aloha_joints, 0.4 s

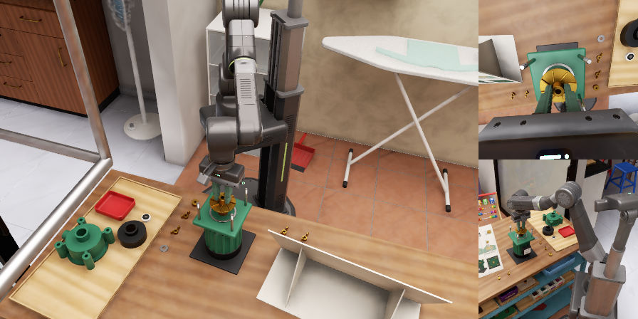R joints -71 40 69 0 70 26, 302 514 229, -1 1 -100, 70 -71 -1, 21. Torso joints 483. Base. Camera 552 1203 1037, -29 -68 -67, -92 38 2
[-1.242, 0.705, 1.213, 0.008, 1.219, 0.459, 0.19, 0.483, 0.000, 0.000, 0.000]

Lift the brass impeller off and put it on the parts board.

[-1.240, 0.687, 1.192, 0.008, 1.258, 0.457, 0.00, 0.483, 0.000, 0.000, 0.000]
